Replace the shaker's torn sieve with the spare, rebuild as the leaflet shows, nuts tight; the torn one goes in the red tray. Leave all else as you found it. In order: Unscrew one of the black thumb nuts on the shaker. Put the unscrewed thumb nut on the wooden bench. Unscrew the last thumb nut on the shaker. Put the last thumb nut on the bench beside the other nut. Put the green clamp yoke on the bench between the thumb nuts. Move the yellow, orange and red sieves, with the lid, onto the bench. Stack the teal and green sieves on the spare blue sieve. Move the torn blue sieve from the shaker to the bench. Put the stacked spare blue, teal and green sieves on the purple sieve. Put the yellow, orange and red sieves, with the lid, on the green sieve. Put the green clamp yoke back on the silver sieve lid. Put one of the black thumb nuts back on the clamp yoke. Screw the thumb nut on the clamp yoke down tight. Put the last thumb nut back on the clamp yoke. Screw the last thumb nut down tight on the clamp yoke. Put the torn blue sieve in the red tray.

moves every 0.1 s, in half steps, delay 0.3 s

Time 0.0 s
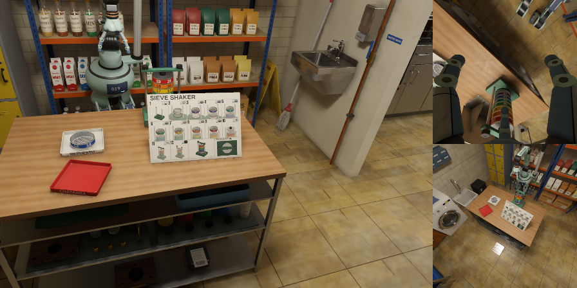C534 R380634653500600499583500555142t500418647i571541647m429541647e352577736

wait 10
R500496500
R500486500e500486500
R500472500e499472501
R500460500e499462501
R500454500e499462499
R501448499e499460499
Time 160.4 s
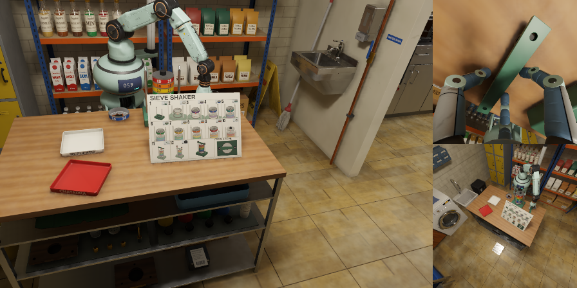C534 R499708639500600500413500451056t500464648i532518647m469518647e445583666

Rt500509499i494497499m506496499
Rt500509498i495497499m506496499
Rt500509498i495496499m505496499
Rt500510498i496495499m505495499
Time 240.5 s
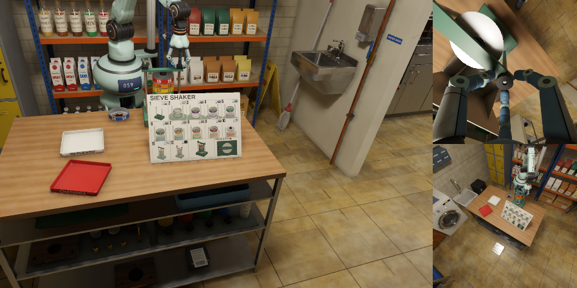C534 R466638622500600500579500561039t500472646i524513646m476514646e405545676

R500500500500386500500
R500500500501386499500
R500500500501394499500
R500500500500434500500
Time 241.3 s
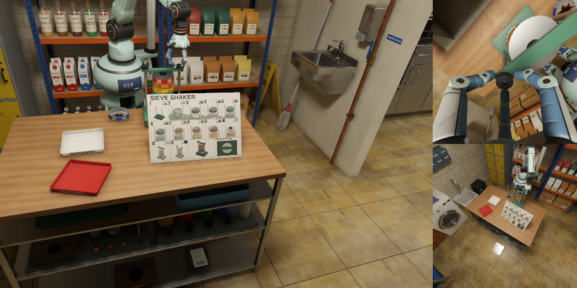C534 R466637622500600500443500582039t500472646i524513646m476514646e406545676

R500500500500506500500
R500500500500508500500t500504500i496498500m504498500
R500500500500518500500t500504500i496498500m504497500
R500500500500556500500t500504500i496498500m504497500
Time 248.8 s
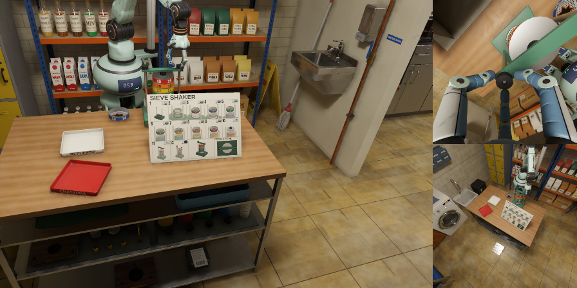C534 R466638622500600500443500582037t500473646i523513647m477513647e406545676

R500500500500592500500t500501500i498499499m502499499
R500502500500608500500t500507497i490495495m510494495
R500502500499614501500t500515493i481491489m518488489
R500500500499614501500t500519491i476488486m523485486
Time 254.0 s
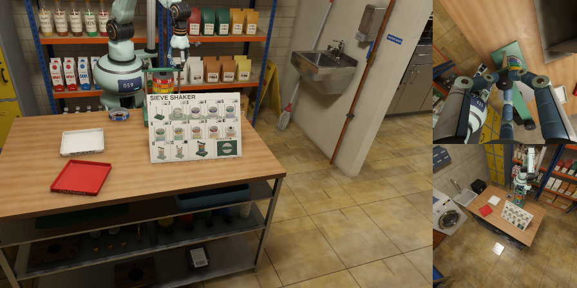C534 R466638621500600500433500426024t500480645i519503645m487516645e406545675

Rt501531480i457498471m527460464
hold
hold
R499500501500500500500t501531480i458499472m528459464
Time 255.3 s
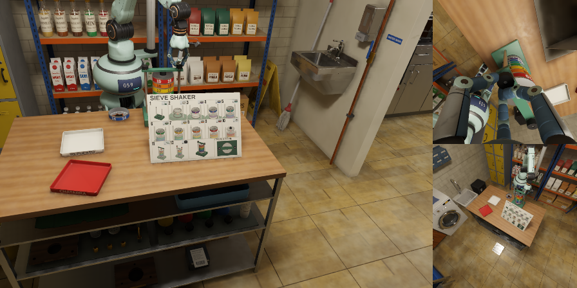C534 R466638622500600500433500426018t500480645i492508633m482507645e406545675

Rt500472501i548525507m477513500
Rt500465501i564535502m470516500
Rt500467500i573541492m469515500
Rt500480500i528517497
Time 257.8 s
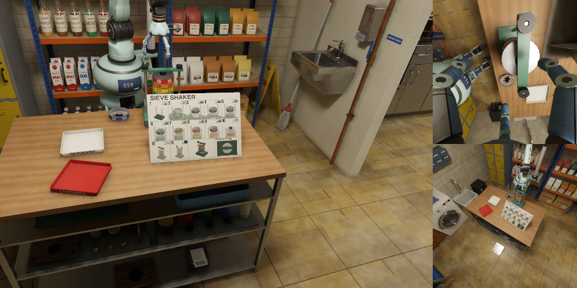C534 R438627628501600500470500405124t500430647i561535647m440535647e386535690

R426566493501438501500
R431576487500438500500
R438582482499438501500
R446584479499440501500
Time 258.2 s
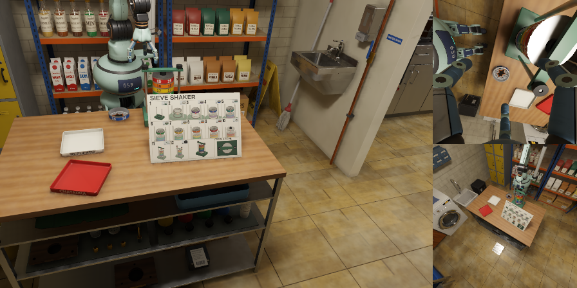C534 R418638630501600500514500401124t500430647i561535647m440535647e381534695

R452586476499440501500
R455588473499442501500
R457588473500446500500
R459592471500448500500
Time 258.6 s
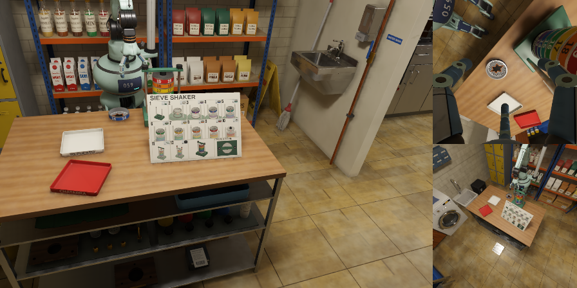C534 R405656626501600500558500418124t500430647i561535647m440535647e383536687

R464586471497456500500
R467580471497464500500
R472570475497472500500
R478560480499478501500
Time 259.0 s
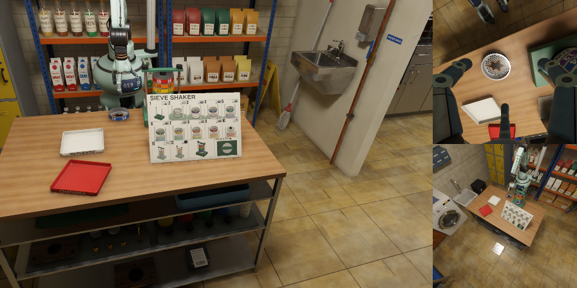C534 R395675620500600501586500449124t500430647i561535647m440535647e385542668

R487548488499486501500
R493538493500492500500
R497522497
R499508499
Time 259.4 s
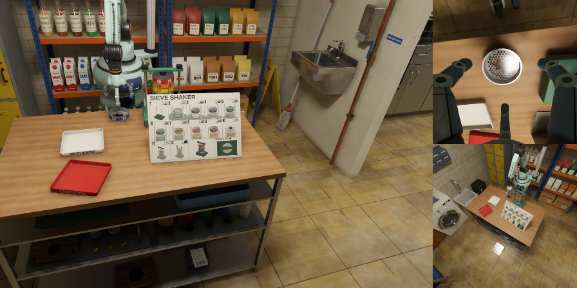C534 R388691615500600500596500470124t500430647i561535647m440535647e385551653

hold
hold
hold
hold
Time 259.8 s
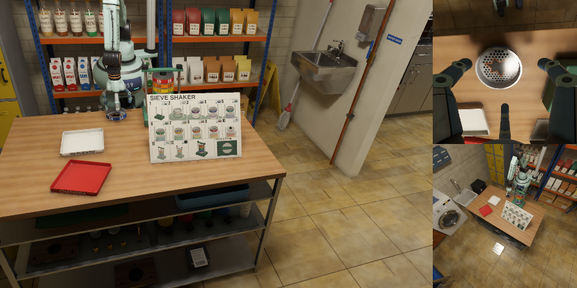C534 R387697614500600501597500474124t500430647i561535647m440535647e385555648

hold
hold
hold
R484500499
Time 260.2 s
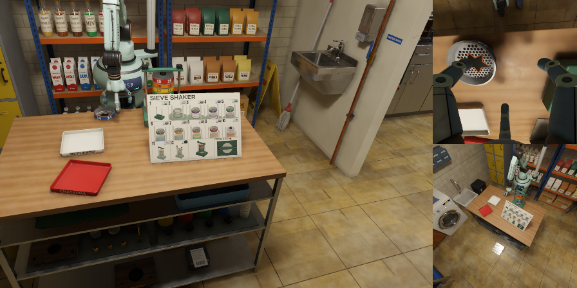C534 R387697614500600500597500474124t500430647i561535647m440535647e385555648

R466500499
R457500497
R455500497
R462500498
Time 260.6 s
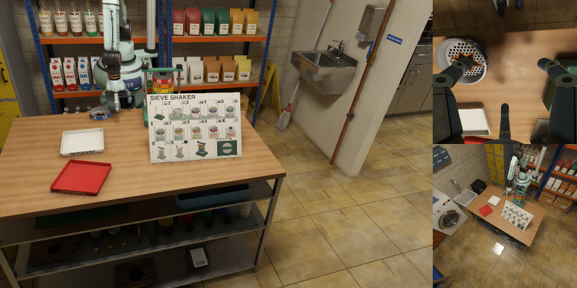C534 R386697614500600500596500474124t500430647i561535647m440535647e384555648

R472500499
R484500499
hold
hold
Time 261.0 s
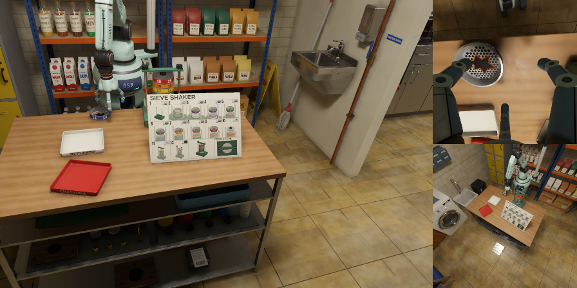C534 R376696613500600500597500474124t500430647i561535647m440535647e379555648

hold
R484502499
R467500498
R460500497
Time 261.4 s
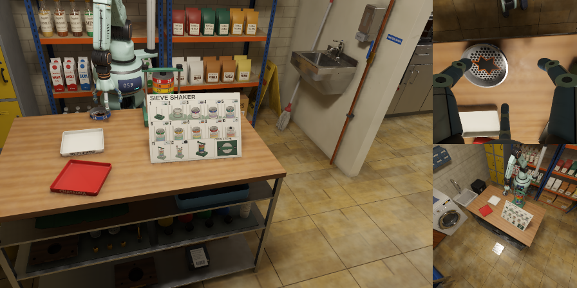C534 R374696613500600500597500474124t500430647i561535647m440535647e378555648

R460500497
R466500499
R473500500
R484500499
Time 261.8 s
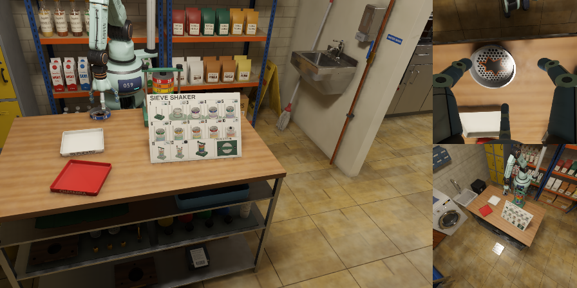C534 R369697613500600500597500474124t500430647i561535647m440535647e375555647

hold
hold
hold
R500516500
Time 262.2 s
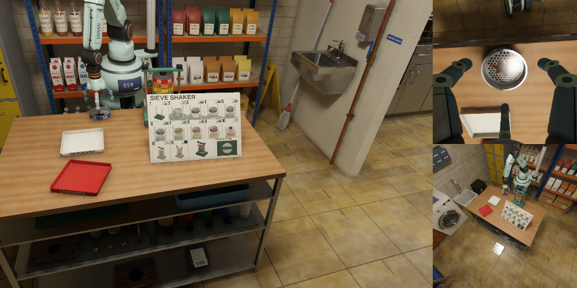C534 R363697612500600501597500474124t500430647i561535647m440535647e371555647

R500532500
R500538500
R499538499
R500534500
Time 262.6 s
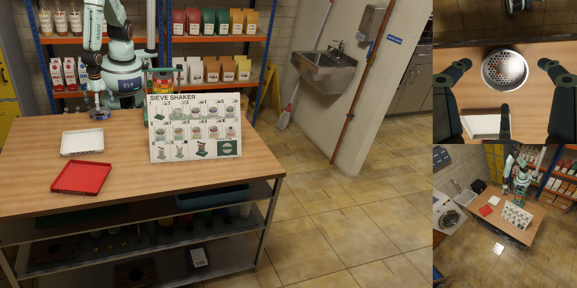C534 R363699612500600500597500474124t500430647i561535647m440535647e371556646

R500526500
R500514500
hold
hold
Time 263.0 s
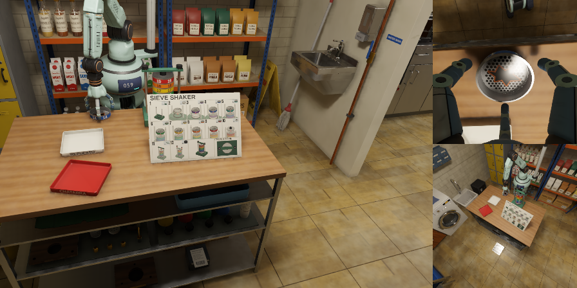C534 R363707612500600501597500474124t500430647i561535647m440535647e370562640

Rt500504500i496498500m504497500
hold
Ri496498500m504497500
Rt500502500i496498500m504498500
Rt500502500i496498500m504498500
Rt500503500i496498500m504498500
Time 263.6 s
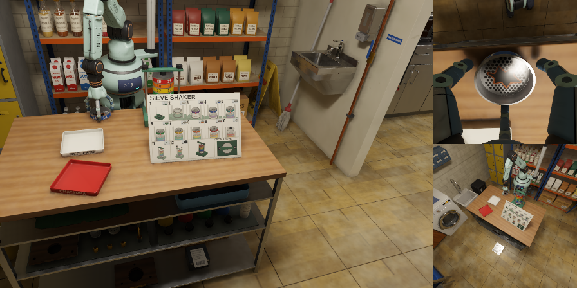C534 R363708612500600500597500474117t500433647i558533647m443533647e370563638

Rt500503500i496498500m504498500
Rt500504500i496498500m505497500
Rt500504500i496498500
Rt500504500i496498500m501500500
Rt500501500i501500500
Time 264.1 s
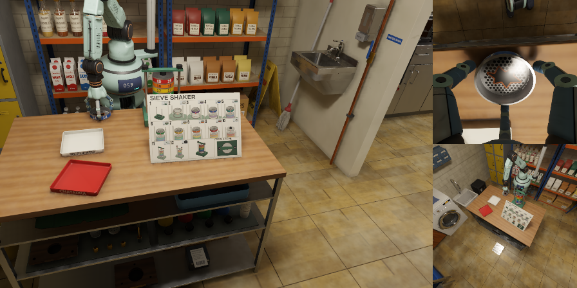C534 R363708612500600500597500474107t500437647i553531647m448530647e370563639

Rt500505500i492495500m509495500
Rt500512500i483490499m519489499
Rt500518499i475486497m525485497
Ri476487498m523486497
Ri477488498
hold
Rm523487497
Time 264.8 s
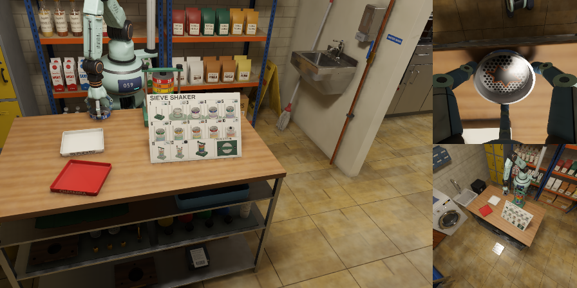C534 R363708612500600500597500474099t500441646i549528646m451528647e370563638

hold
R500496500
R504482498
R510466495499498499500
R521454489500494500500
R534446483500492500500
R548436473500488500500
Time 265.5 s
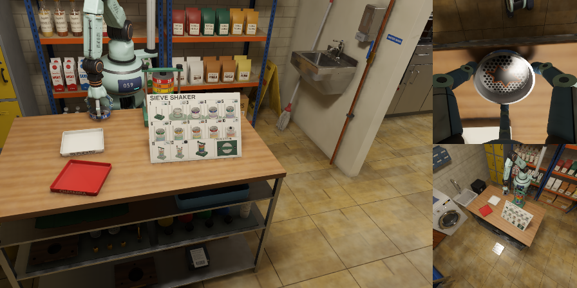C534 R363706612500600500596500474099t500441646i549528647m451528647e371562640

R558426468500484500500
R563420465500480500500
R565422467501480499500
R565422467501478499500
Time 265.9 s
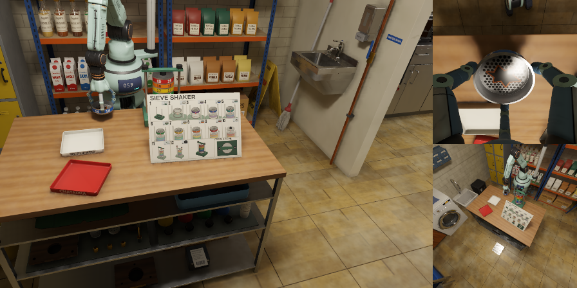C534 R370694608500600500598500480099t500441646i549528647m451528647e375555647

R562424467500476500500
R562424467500476500500
R565422467501474499500
R565422467500474497500
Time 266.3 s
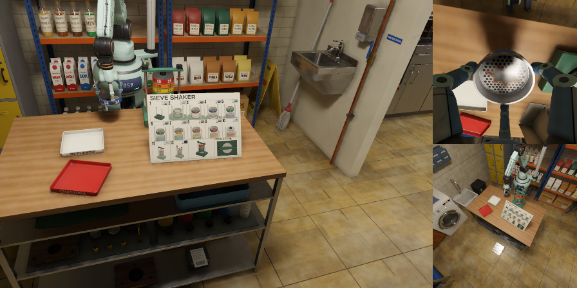C534 R385677601500600500600500496099t500441646i549528647m451528647e382548657

R563424468499474499500
R566424471500474500500
R569424471501474499500
R569426474501474499500
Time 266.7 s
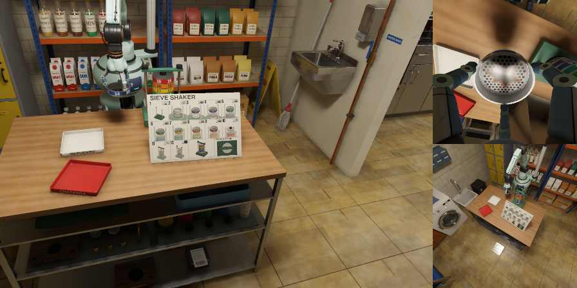C534 R399659594500600500599500515099t500441646i549528647m451528647e386546662

R571428478500476500500
R576430485500478500500
R580432491500480497500
R578438494500482497500
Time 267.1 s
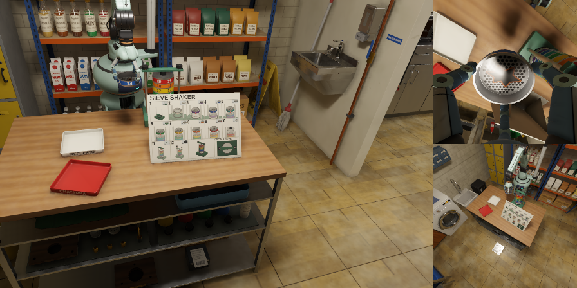C534 R414642587500600500594500535099t500441646i549528647m451528647e390546663

R572442495500484500500
R562450494500486500500
R554458494501490499500
R541468496501494499500
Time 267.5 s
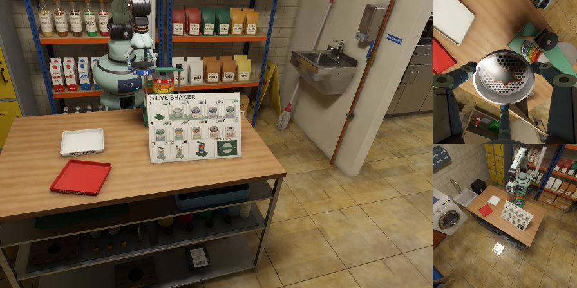C534 R431627585500600500587500549099t500441646i549528647m451528647e395548662

R530476497499496499500
R517486499
hold
hold
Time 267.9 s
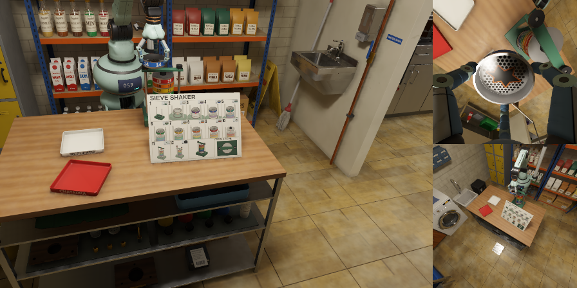C534 R443617584500600501583500556099t500441646i549528647m451528647e401551659

hold
hold
B500501500
B500502499
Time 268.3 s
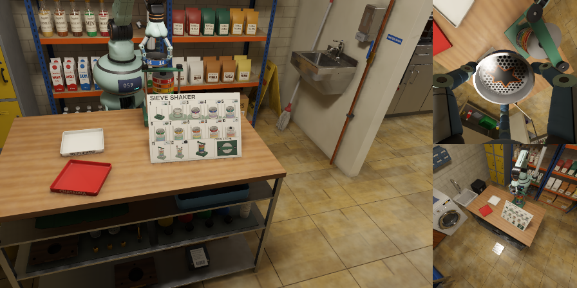C534 R445616584500600500582500557099t500441646i549528647m451528647e402552659

B499504498
B498506497
B498507496
B498509495
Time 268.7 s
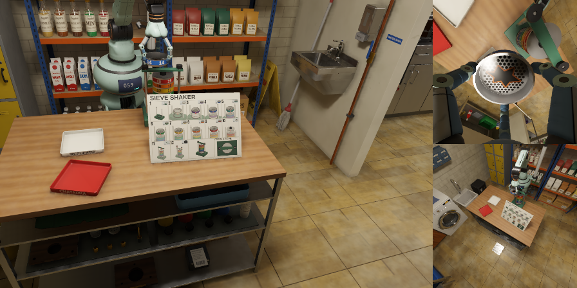C534 R445616584500600500583500556099t500441646i549528647m451528647e402552659

B498511494
B498512493
B497513493
B497515492
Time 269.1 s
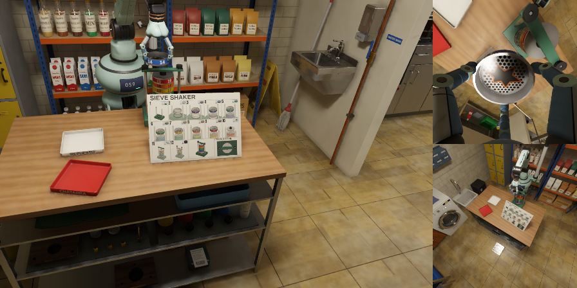C534 R446616586500600500583500555099t500441646i549528647m451528647e404552661

B497517491
B496518490
B496520489
B496521489
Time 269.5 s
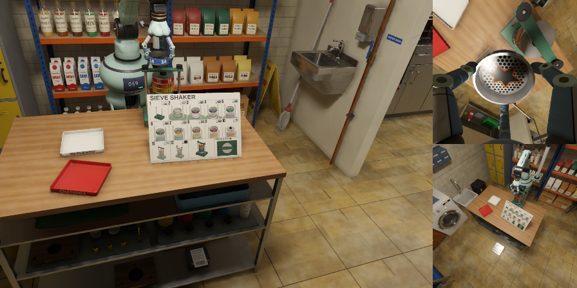C534 R447616589500600500585500553099t500441646i549528647m451528647e407552665

B495522488
B495524487
B495526486
B494526486
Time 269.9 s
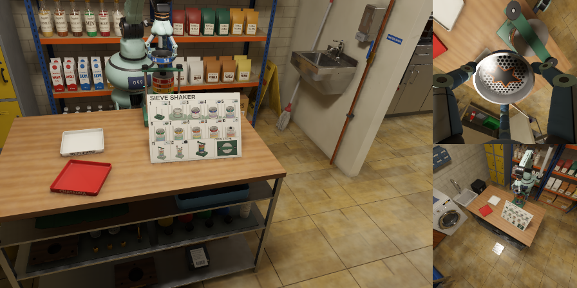C534 R450616593500600500586500550099t500441646i549528647m451528647e412552670

B494527486
B494529485
B494530484
B494531483
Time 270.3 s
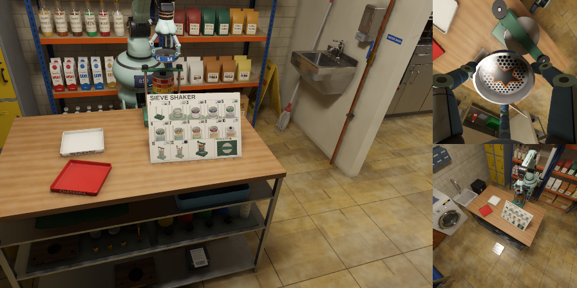C534 R454616598500600500588500547099t500441646i549528647m451528647e418552677

B494532482
B493534482
B493535482
B493535482
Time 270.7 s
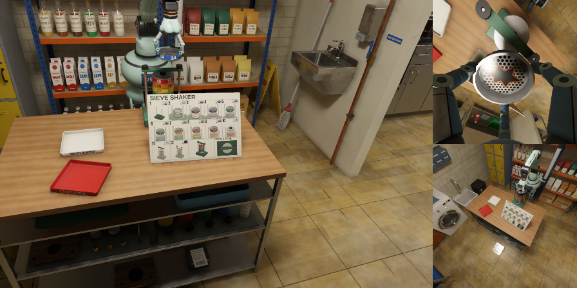C534 R458616604500600500591500542099t500441646i549528647m451528647e426552684

B493536481
B493535480
B492536480
B492538480
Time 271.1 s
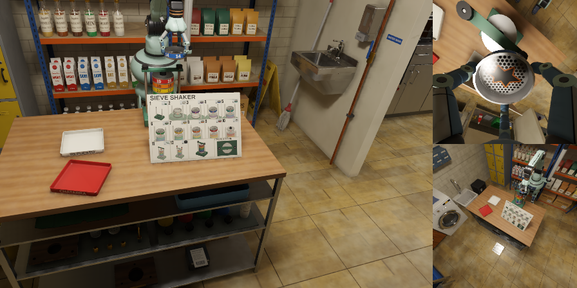C534 R463616610500600500593500537099t500441646i549528647m451528647e437552692

Rt500518500m522486497 B492539479
B493539479
B493539479
B492539479
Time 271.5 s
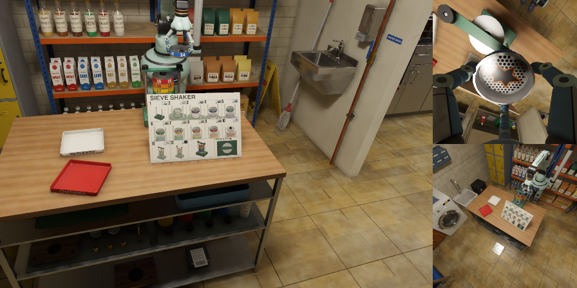C534 R469616617500600500595500531099t500441646i549528647m451528647e447552700

B492540479
B492540479
B492540478
B492541478
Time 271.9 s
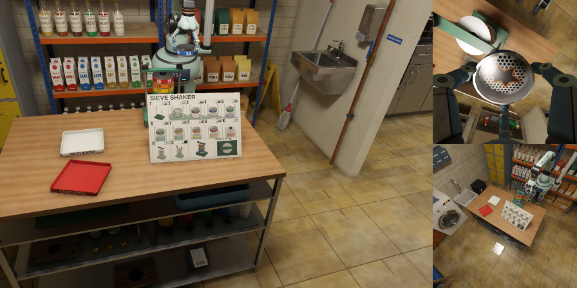C534 R476616623500600500597500525099t500441647i549528647m451527647e460552707

B492541478
B492541478
B492540479
B492540478
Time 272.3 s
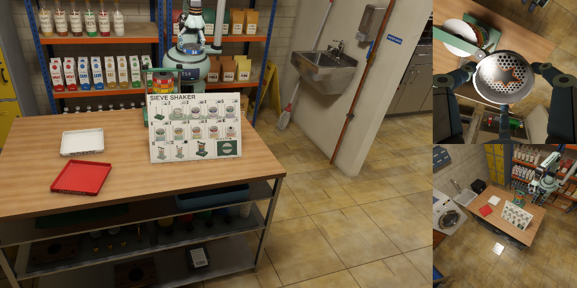C534 R483616629500600500598500518099t500441647i549528647m451527647e473552714

B492540478
B492540479
B492540479
B492538479
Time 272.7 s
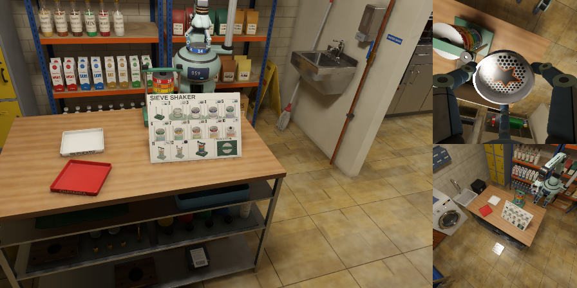C534 R491616634500600500599500511099t500441647i549528647m451527647e486552720

B492538480
Ri479487498m523487497 B493538480
B493537480
B493537480
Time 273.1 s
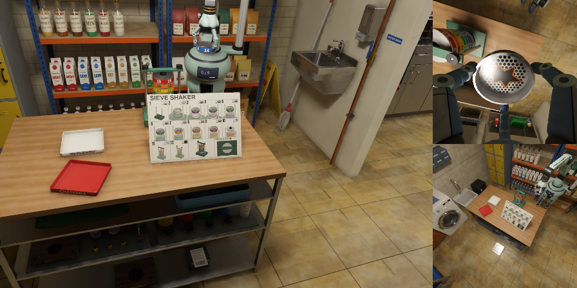C534 R499616640500600500600500505099t500441647i549528647m451527647e500552726

B492536481
B492536481
B493534481
B494532482
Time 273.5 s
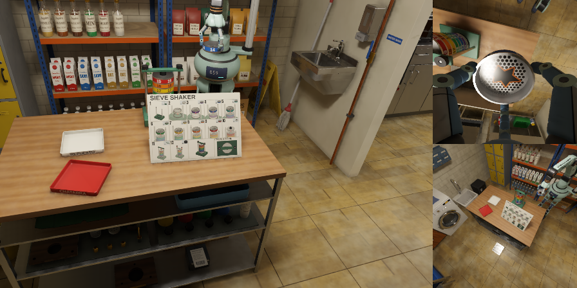C534 R507616643500600500600500499099t500441647i549528647m451528647e513552729

B494532483
B494532483
B494530484
B494529484
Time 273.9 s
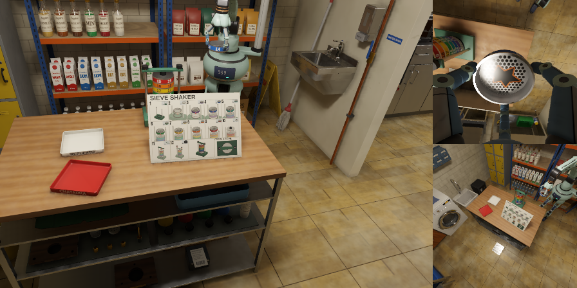C534 R514616647500600500600500493099t500441647i549528647m451528647e525552733

B494528485
B494526486
B495525487
B495524487
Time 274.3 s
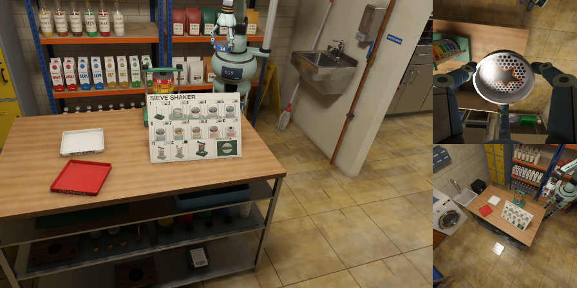C534 R521616650500600500599500488099t500441647i549528647m451528647e536552734

B495522488
B495521488
B496520489
B497518491
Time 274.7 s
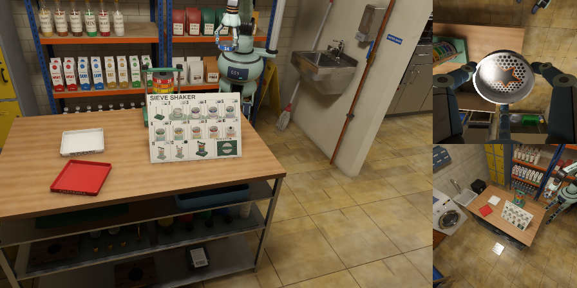C534 R526616651500600500599500484099t500441647i549528647m451528647e546552736

B497517492
B497515492
B497514492
B497512493
